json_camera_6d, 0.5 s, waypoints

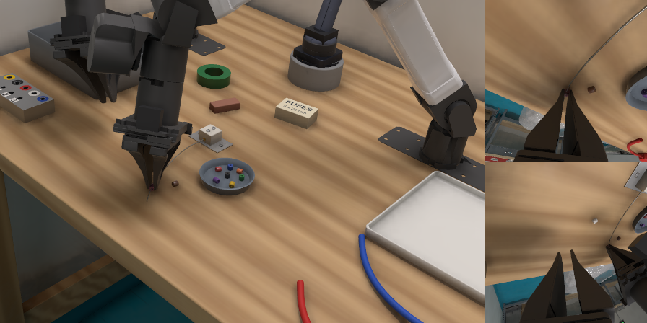R -205 -101 1002, 7 99 12, 96 -3 -27, 14. L -124 27 913, -17 97 19, 98 18 -5, 7. Camera 556, 9 -83 -56
{"right": {"position": [-0.205, -0.101, 1.002], "rotation": [0.267, -0.135, 0.954, 0.961, -0.032, -0.273], "gripper": 0.014}, "left": {"position": [-0.124, 0.027, 0.913], "rotation": [0.086, -0.182, 0.980, 0.982, 0.181, -0.053], "gripper": 0.007}}

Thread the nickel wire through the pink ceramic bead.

{"right": {"position": [-0.205, -0.101, 1.002], "rotation": [0.266, -0.134, 0.954, 0.961, -0.032, -0.273], "gripper": 0.014}, "left": {"position": [-0.111, 0.031, 0.909], "rotation": [-0.012, -0.195, 0.981, 0.991, 0.125, 0.037], "gripper": 0.004}}
